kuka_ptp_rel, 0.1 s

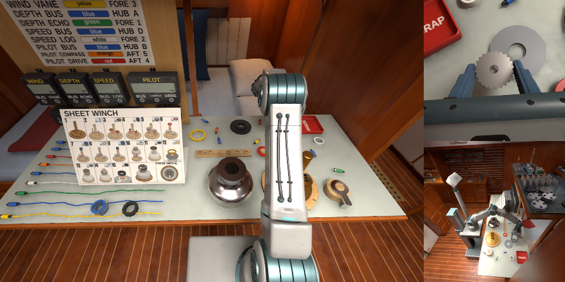R joints 3 49 -6 75 -33 72 -56, 622 -192 69, -25 -55 -79, -90 43 -2, 55. Torso joints 556. Base. Head -1 47. Camera 3 149 647, 68 -1 -73, -1 -100 0

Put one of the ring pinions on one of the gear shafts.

PTP_REL {A1 -0.95, A2 -2.95, A3 -0.15, A4 4.83, A5 -0.18, A6 -0.95, A7 1.65}
GRIP(44.8)
